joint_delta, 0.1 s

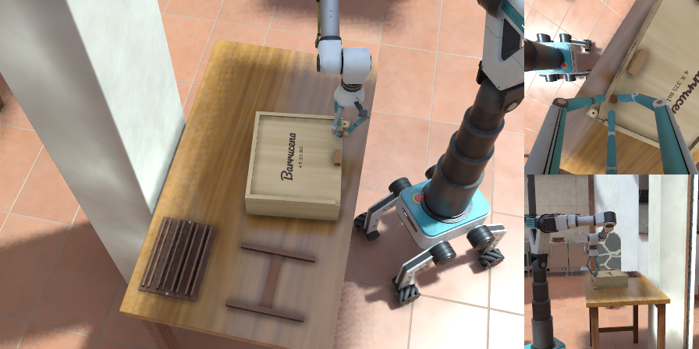R joints 98 42 -119 110 -96 65 -81, 432 -132 126, 4 0 -100, 86 -51 3, 29, tips 0 -20 200, 17 10 199, -20 11 200. Torso joints 474. Base. Camera 1033 776 1611, -18 -49 -85, -92 38 -3

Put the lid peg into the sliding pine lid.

R550548507621435512589517t500488500i510506501m492505500 B500500500
